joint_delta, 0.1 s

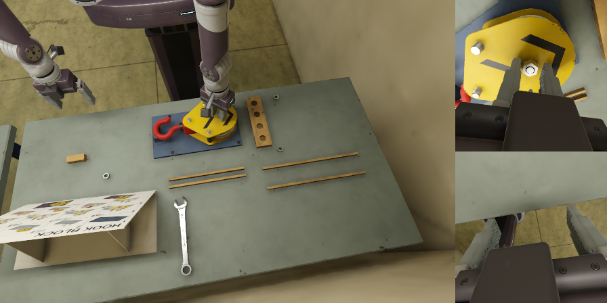R joints 33 14 56 105 0 4 -34, 273 -330 145, 0 0 -100, 0 -100 0, 94. L joints -12 41 32 105 61 0 91, 365 120 100, 2 -1 -100, 64 77 0, 29. Torso joints 889. Base. Camera 812 81 816, -39 6 -92, 16 99 0

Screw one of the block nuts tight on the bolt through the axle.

R500500500500499500501500 L500505490506481500481471 B500500500
